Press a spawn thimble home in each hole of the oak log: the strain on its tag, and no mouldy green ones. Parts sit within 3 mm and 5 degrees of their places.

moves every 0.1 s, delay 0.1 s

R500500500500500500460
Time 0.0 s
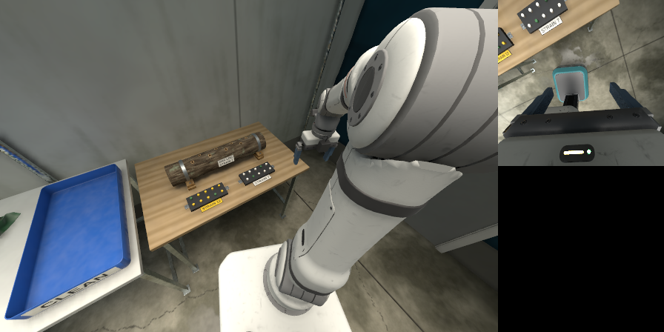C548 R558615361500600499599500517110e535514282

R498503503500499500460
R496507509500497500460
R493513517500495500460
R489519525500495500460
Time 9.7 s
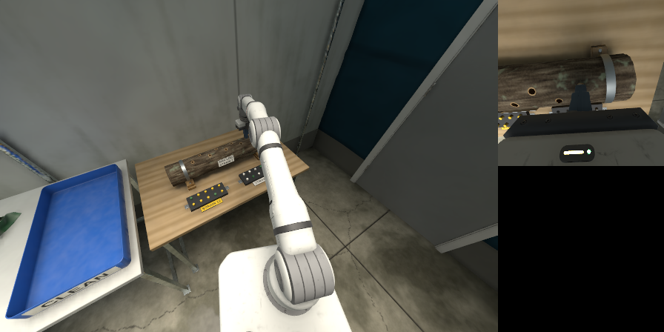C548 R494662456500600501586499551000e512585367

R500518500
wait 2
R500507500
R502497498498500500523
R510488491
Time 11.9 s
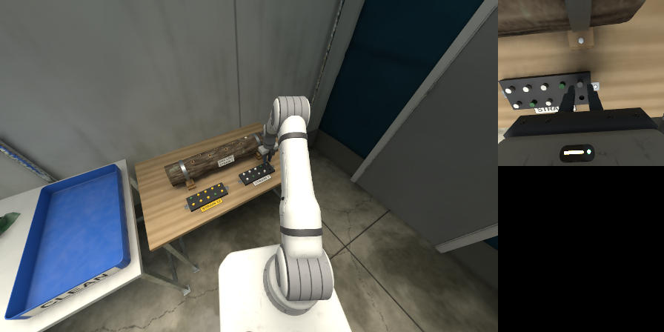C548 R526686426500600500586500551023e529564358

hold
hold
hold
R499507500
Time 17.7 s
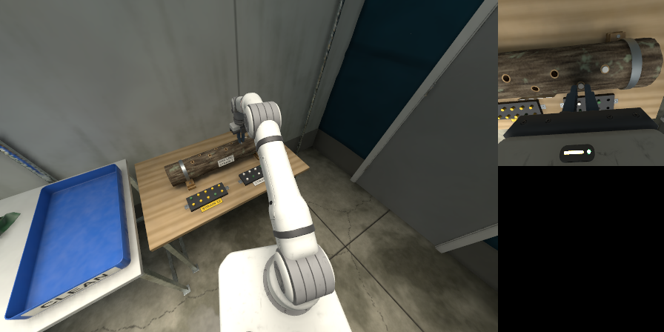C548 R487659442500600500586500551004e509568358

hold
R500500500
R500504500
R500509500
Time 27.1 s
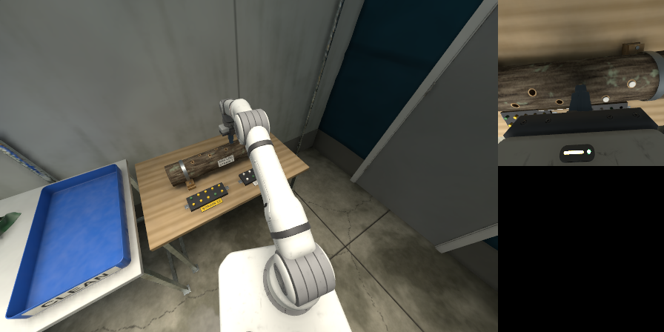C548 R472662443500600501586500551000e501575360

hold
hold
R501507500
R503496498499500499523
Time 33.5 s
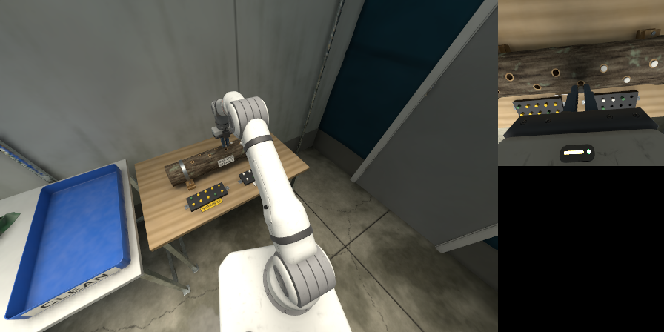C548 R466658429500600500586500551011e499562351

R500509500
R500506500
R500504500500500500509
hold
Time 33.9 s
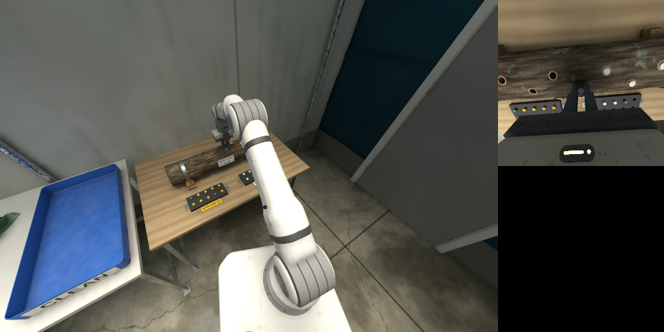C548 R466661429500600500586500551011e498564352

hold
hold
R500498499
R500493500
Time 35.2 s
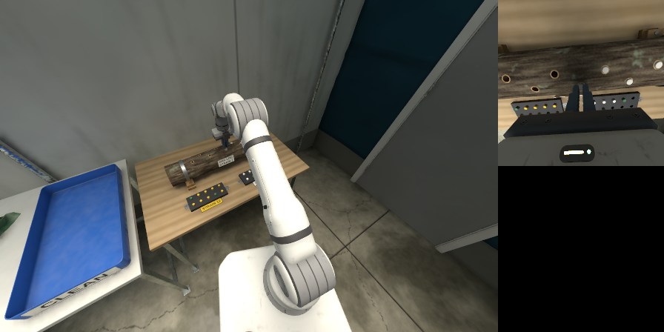C548 R466659429500600500586500551002e498563351

hold
hold
R500504500
R500509499
R500513499
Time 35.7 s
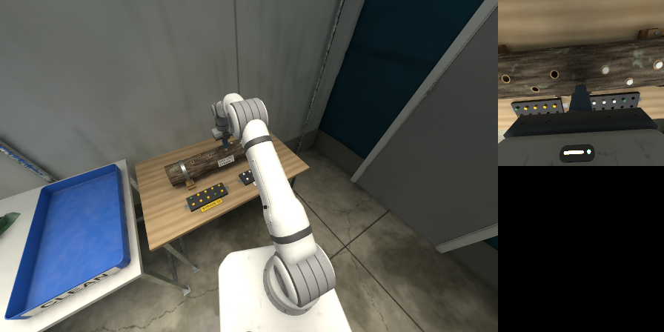C548 R466659429500600500586500551000e498563351

R500513500
R501515500
R501519500
R500520500499500500500
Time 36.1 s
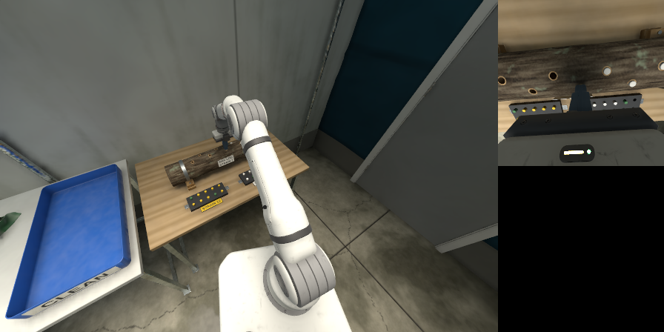C548 R465662430500600501586500551000e498564353

hold
hold
R501509500
R503498499499500499523
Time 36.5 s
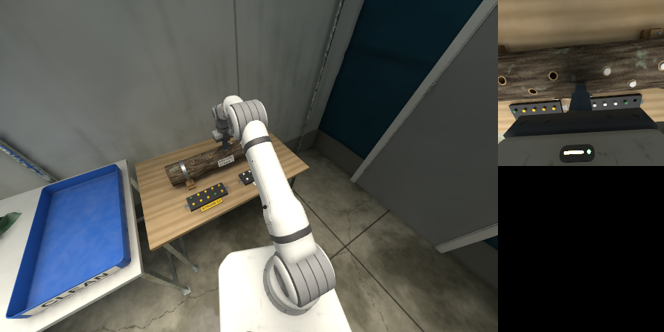C548 R465662430500600501586500551000e498564353

R513489496
R526482492500500500500
R538487488
R544499486
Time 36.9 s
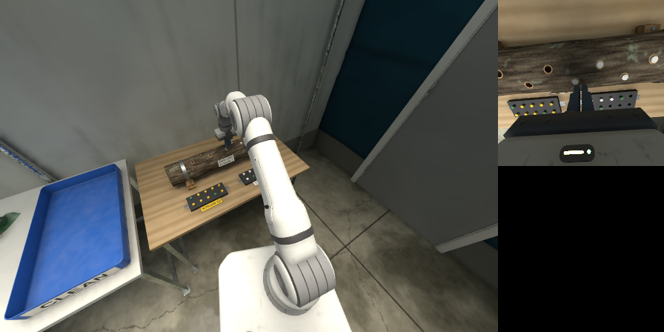C548 R473657427500600500586500551012e504556349

R546509486
R545514486
R542520486
R539526487
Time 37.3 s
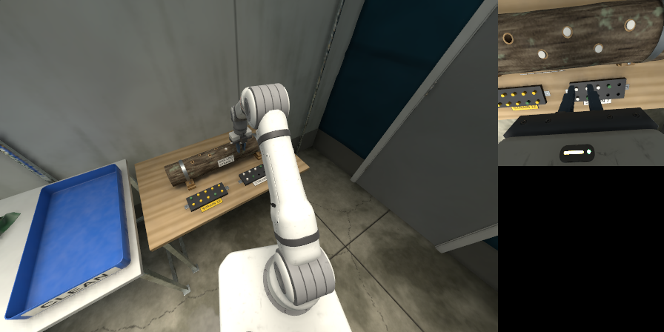C548 R493661421500600500586500551023e513550347

R535533489
R529537491
R520536494
R512532497
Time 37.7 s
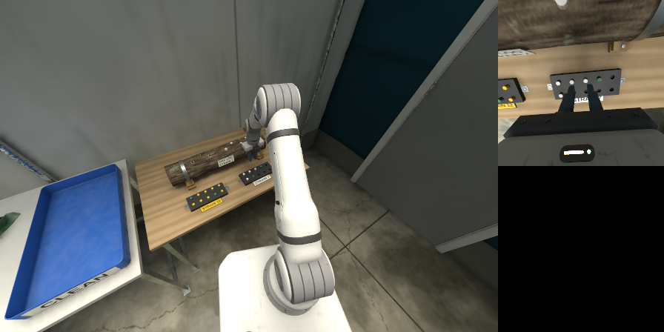C548 R507676417500600500586500551023e518554351

R506525498
R503518499
R501510499
R500505500
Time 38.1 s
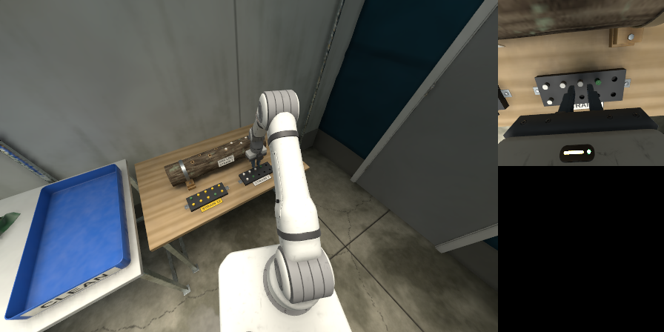C548 R509685416500600500586500551023e519558354

hold
R500501500
hold
hold
hold
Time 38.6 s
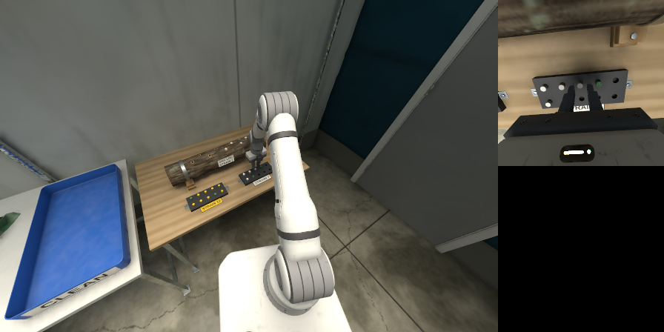C548 R509686416500600500586500551023e519559354

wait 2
R499508499
R499516498
R499514499500499500500
R500506500500499500486
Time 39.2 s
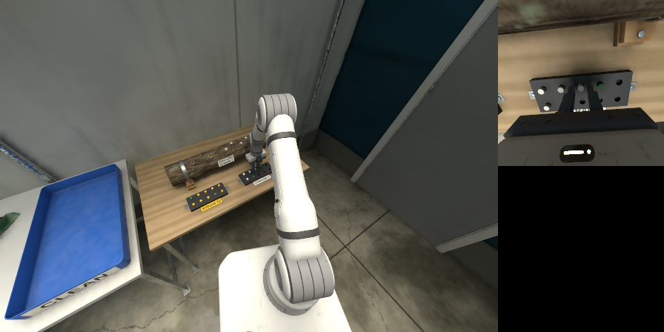C548 R509691415500600500586500551023e519561356

R500502499
R500501500500501500500
R500500500
hold
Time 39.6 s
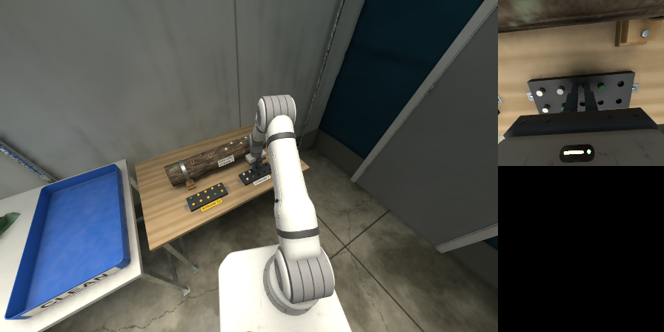C548 R509692416500600500586500551011e518562356

R500500500500500500497
R500499500
R500495500
R500489500
R499478500
R496467500
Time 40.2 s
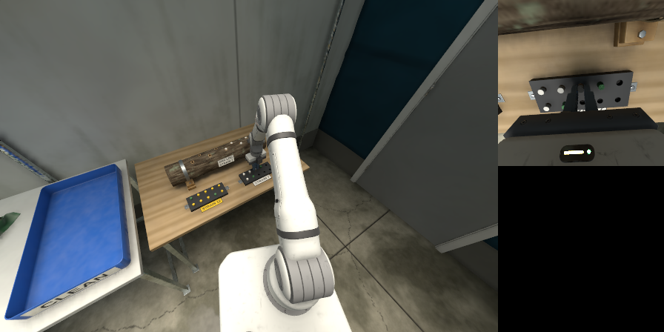C548 R509689416500600500586500551011e518561356

R489457502
R481452504
R472454506
R465459508
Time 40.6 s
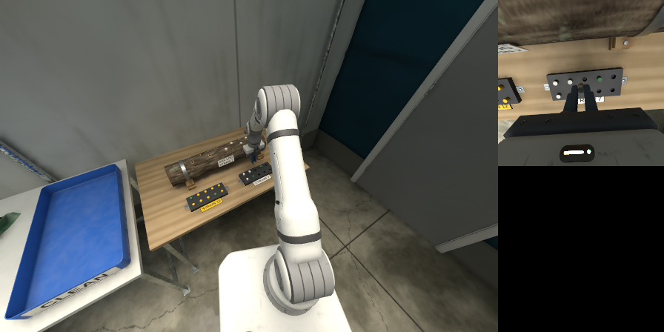C548 R504672417500600500586500551011e517552349

R458465510
R454470511
R451477511
R449481511
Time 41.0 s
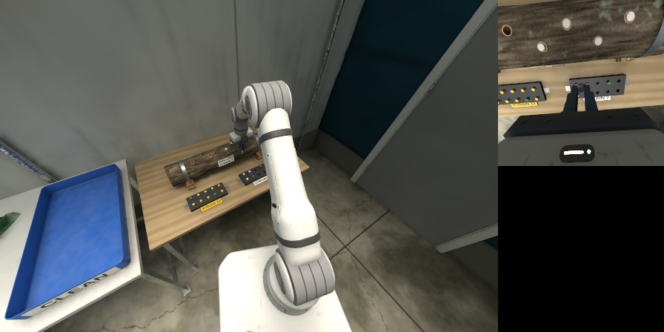C548 R487657421500600500586500551011e510549345

R447486512
R448491512
R454496511
R462500509
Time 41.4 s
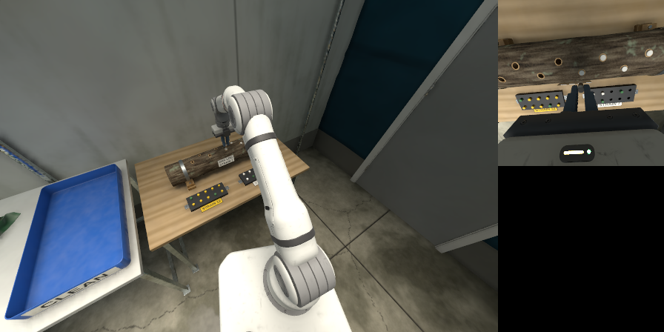C548 R465650425501600500586500551011e499557347

R473504507
R483507505
R492507503
R497505502
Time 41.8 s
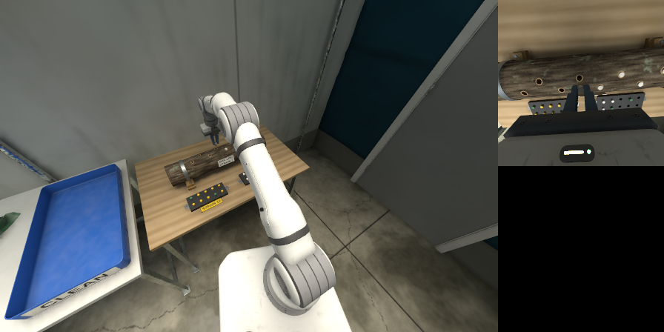C548 R452652429501600500586500551011e492565350

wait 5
R500500500
hold
hold
R500506499
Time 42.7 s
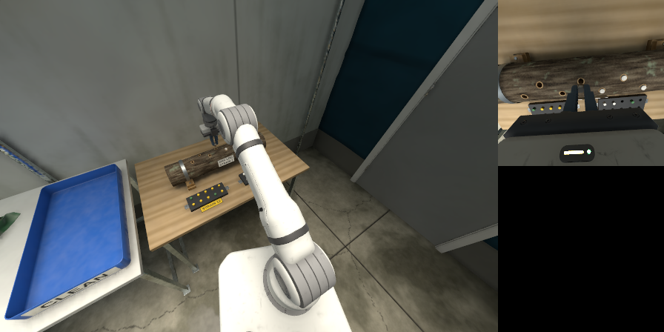C548 R451653429500600500586500551011e492567350

R501513499
R501515500
R500513500
R500511500
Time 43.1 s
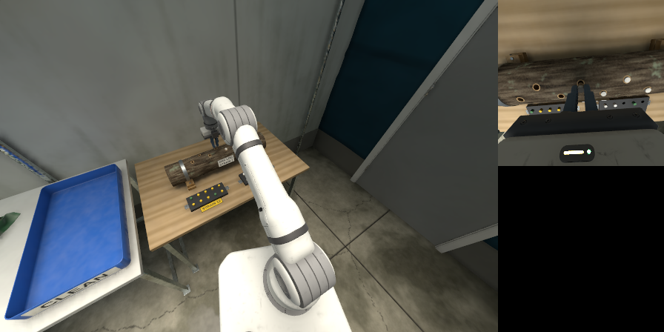C548 R452657429500600500586500551011e491568351

R500509499
R500507500
R500504500500500500509
R500502500
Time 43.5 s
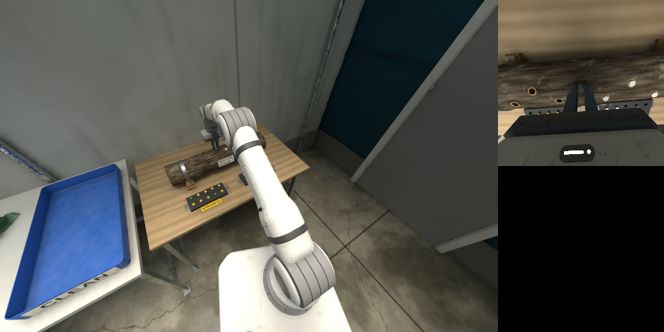C548 R451661429500600500586500551011e491570352

hold
hold
R500498500
R500493500
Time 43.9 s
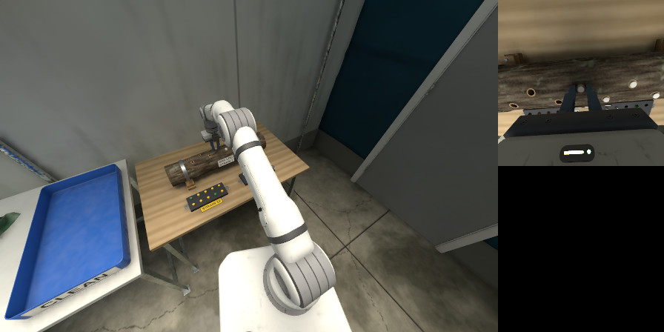C548 R451662429500600500586500551020e491570352

R500489499
R500491499
hold
hold
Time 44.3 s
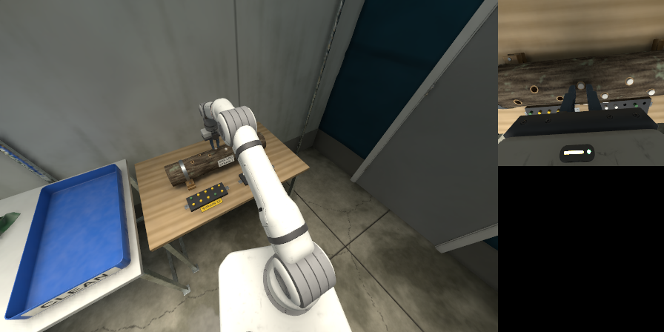C548 R451659429500600500586500551020e491569351

R500500500500500500480
hold
hold
hold
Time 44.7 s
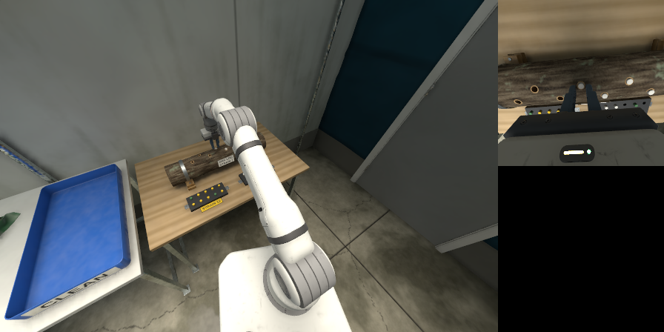C548 R451659429500600500586500551014e491569351

hold
hold
hold
R500504500
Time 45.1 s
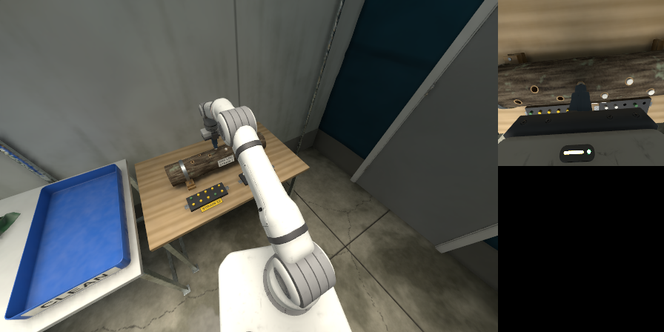C548 R451659429500600500586500551000e491569351

R500509500
R500513500
R500513500
R501515500
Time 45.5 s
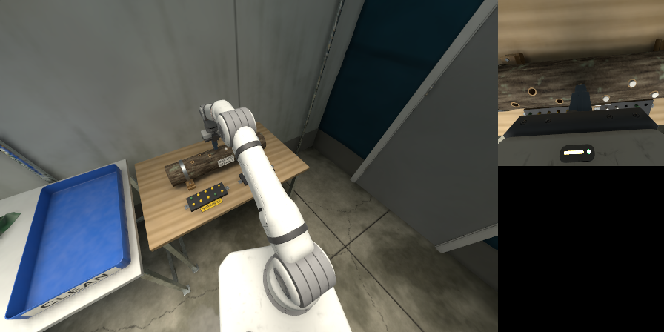C548 R451661430500600500586500551000e491570352

R501519500
R501520500
hold
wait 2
R501508500
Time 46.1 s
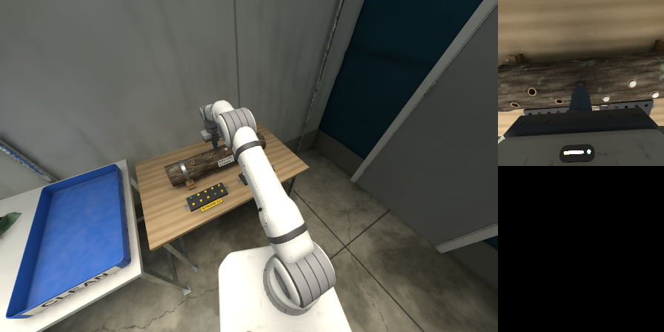C548 R451662430500600501586500551000e490570353

R503496499499500499523
R516488494
R531483488
R543488484
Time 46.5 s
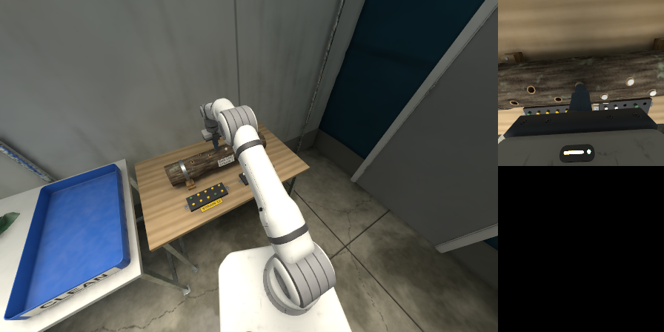C548 R454660428501600500586500552000e493567350

R548499482
R550508481
R549513481
R547519482
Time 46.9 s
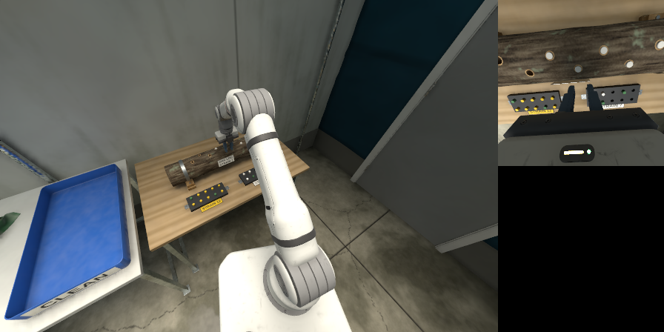C548 R474658421500600500586500551023e503553346

R545525483
R540532484
R534537487
R524538491
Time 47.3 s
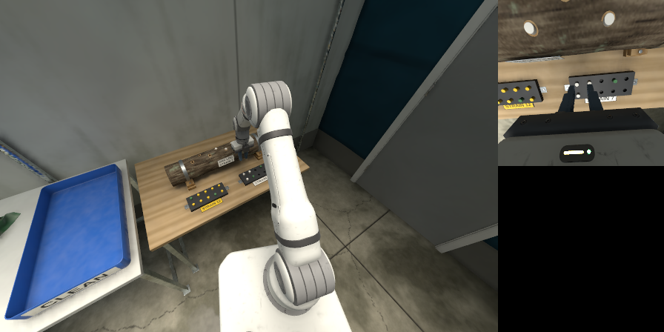C548 R493669414500600500586500552023e511550346

R515534494
R508526497
R503518499
R501510499
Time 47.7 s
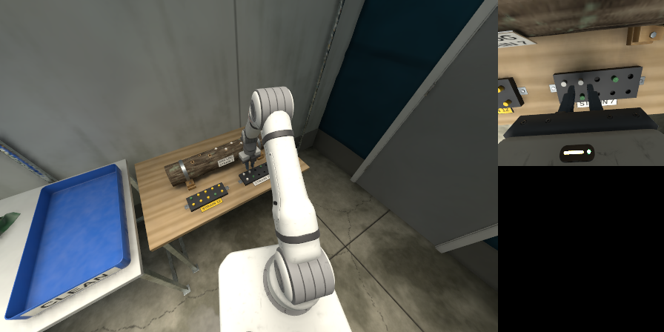C548 R500683411500600500586500551023e514555351

R500505500
R500502500
hold
hold
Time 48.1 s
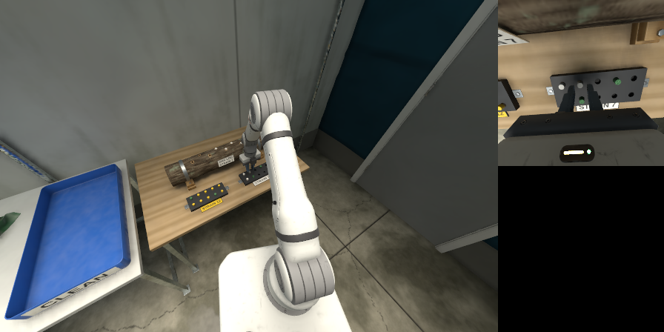C548 R501686411500600500586500551023e514557352

hold
R499508500
R498516499
R499514499
R500506500500499500486
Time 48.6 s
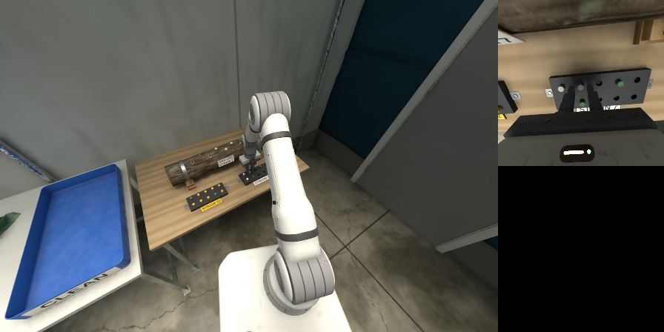C548 R500690411500600500586500551023e513559354

R500501500
R500500500500501500500
hold
R500500500
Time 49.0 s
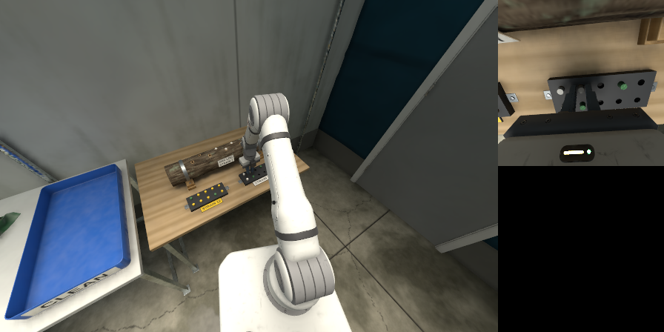C548 R500692410500600500586500552012e513560354

hold
R500499500500500500497
R500495500
R500489500
R499478500
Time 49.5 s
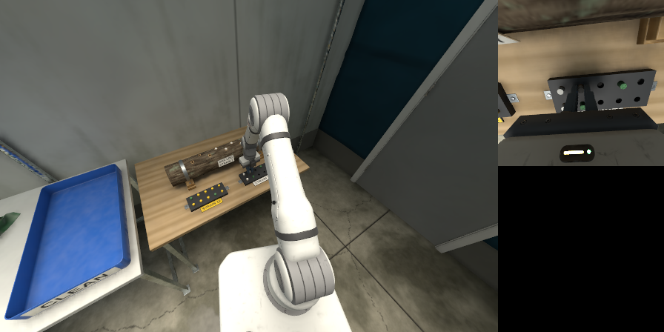C548 R500691410500600500586500551011e513560354

R497468500
R490459500
R482454501
R474454502
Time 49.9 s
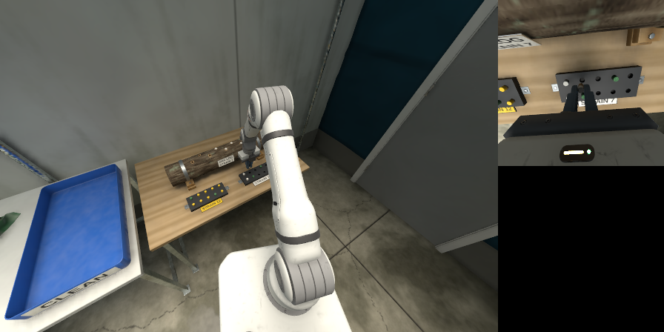C548 R497676411500600500586500551011e512550346

R467458503
R460465504
R455470504
R452476504
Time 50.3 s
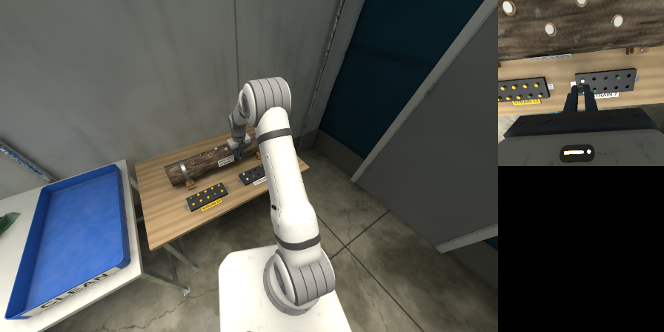C548 R485660412501600500586499551011e508546342

R450480505
R448486506
R449490505
R454496504
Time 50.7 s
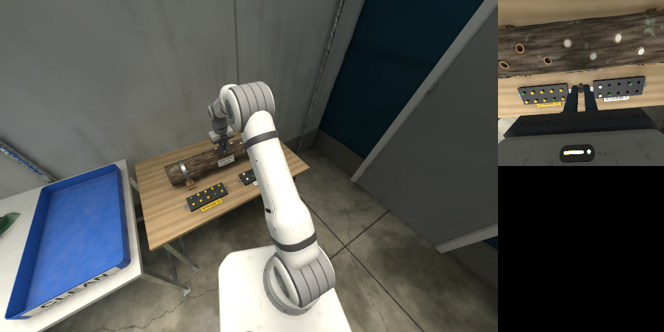C548 R460651414501600500586499551011e496551341

R462500504
R474505504
R484507503500500501500
R492506502
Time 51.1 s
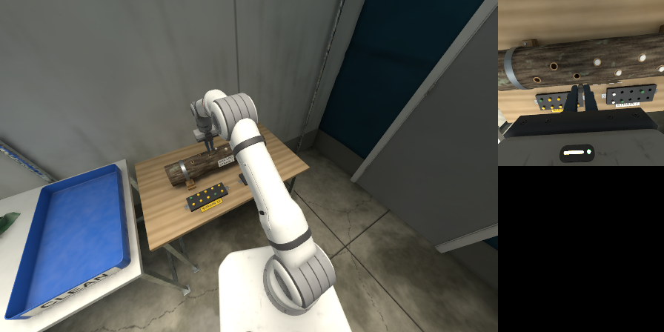C548 R446651416501600500586499551011e489557343

R497504501
R499502501
hold
hold
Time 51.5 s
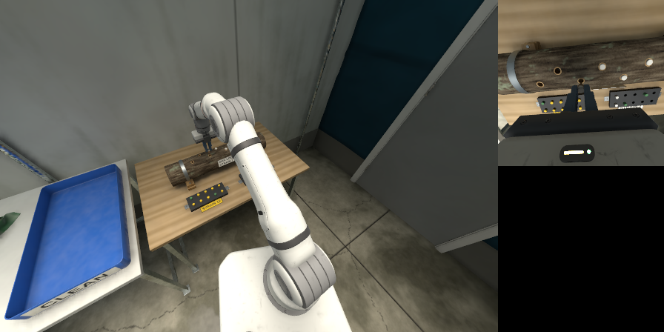C548 R444653416500600500586500551011e489559343

hold
R501506499
R500513500
R500516500
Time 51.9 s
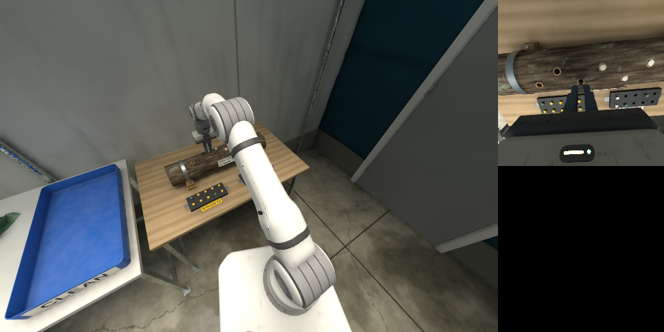C548 R445655416500600500586500551011e488559344

R500514500
R500510499
R500509500
R500507500
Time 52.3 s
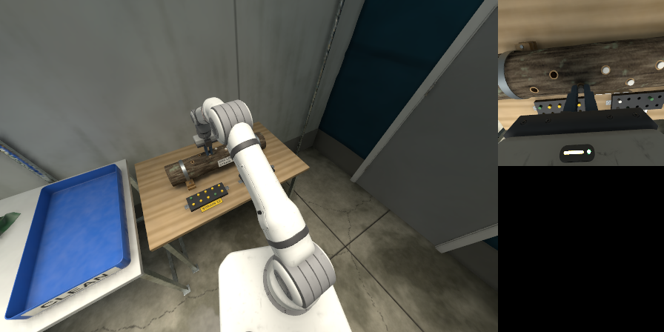C548 R444660416500600500586500551011e488561345

R500504500500500500509
hold
R500500500
hold
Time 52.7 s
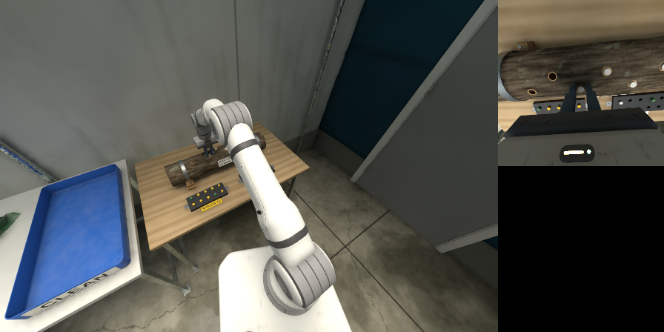C548 R444662416500600500586500551020e487562345

R501499500
R500493499
R500489499
R500491500
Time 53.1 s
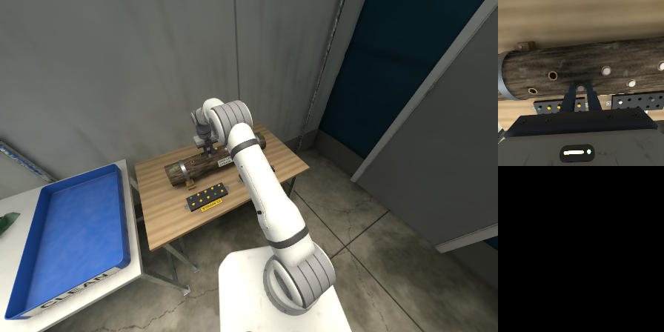C548 R444660416500600500586500551020e488561345

hold
hold
R500500499500500500480
hold
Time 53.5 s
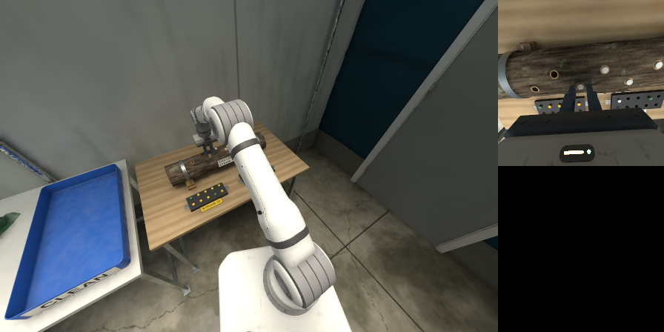C548 R445659416500600500586500551020e488561345

hold
hold
hold
hold
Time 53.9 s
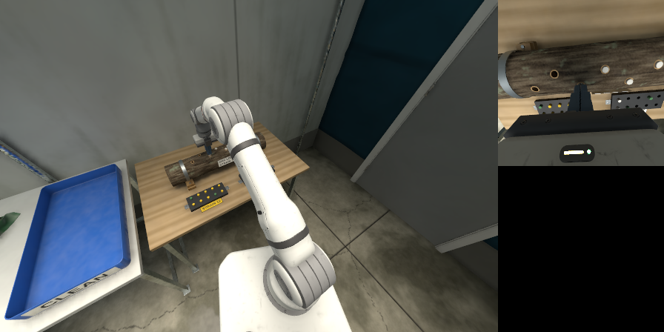C548 R445659416500600500586500551000e488561345

R500500500
R500504500
R500509500
R500513500
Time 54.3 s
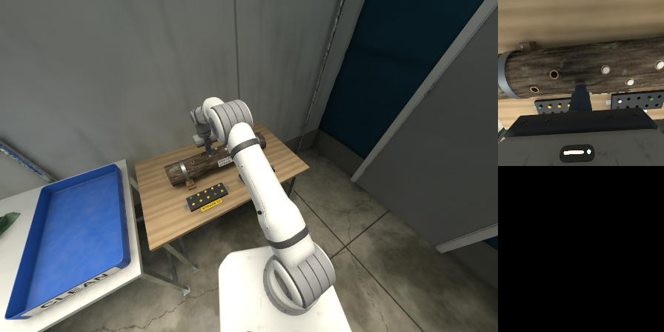C548 R444660416500600500586500551000e488561345

R500513500
R500515500
R500519500
R500520500
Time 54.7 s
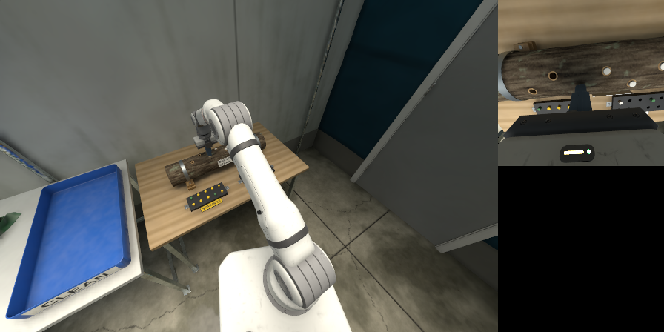C548 R444662417500600501586500551000e487563347

hold
hold
R500509500
R502499499499500499523
R513490495
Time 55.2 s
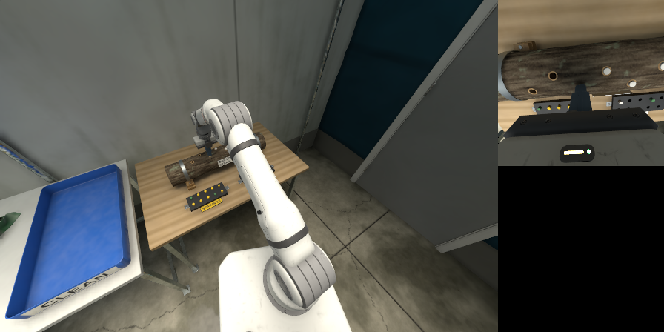C548 R445661416500600500586500551000e488562345

R526483490
R537485486
R543495484
R546503483
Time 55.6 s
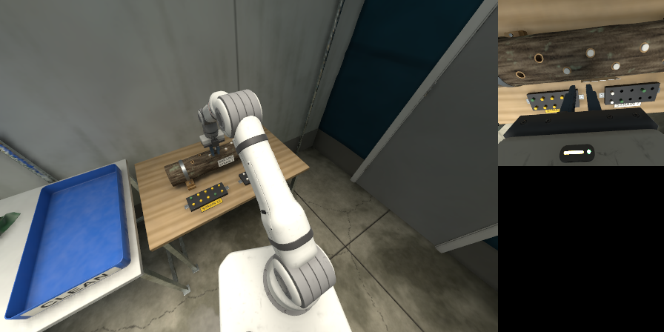C548 R459657411500600500586500551023e496550340

R546507483
R545512483500500500500
R543516483
R542520484
